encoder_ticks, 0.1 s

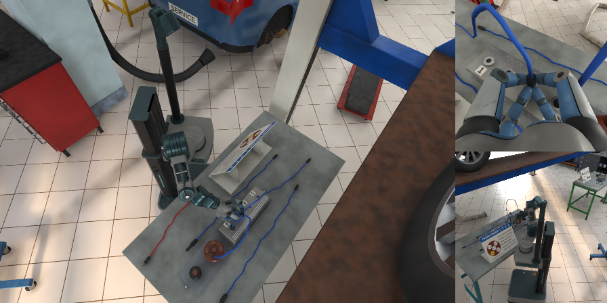R joints 106 -36 20 132 -43 2 80, 352 -419 111, 75 -6 -66, -51 -68 -52, 15, tips 0 -23 156, 24 0 157, 0 11 152, -9 0 151. Torso joints 586. Base. Camera 264 -809 1363, 1 52 -86, 100 6 4
3255,1639,2277,3553,1557,2070,2960,15,0,-23,156,24,0,157,0,11,152,-9,0,151,586,0,0,2048

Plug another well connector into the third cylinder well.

3254,1641,2303,3554,1556,2051,2941,0,0,-10,151,3,0,147,0,6,149,-4,0,149,586,0,0,2048
